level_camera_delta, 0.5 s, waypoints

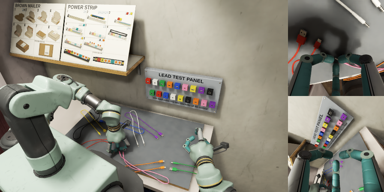R 189 616 596, 4 12 99, 0 99 -12, 18, tips 0 -17 132, 15 9 132, -15 9 132. L -173 777 672, 0 100 0, 98 0 -19, 13, tips 0 14 132, 13 -7 133, -13 -8 132. Base. Camera 799, -3 56 83, 100 6 0

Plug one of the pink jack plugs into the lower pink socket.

R500500500500500500501t500499500i500501501m500501501 L501511501500499500499t500498500i498501500m502501500 B500500500
